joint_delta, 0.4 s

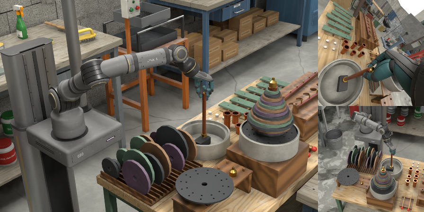R joints 10 52 83 83 -65 54 23, 455 374 237, 0 0 -100, 62 78 0, 7, tips 13 25 104, 13 54 105, 6 36 62. Torso joints 579. Base. Camera 1501 -949 1089, -62 63 -47, 73 68 -4

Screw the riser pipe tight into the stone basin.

R500500500500500500500493t502519493i503482494m500500497 B500500500
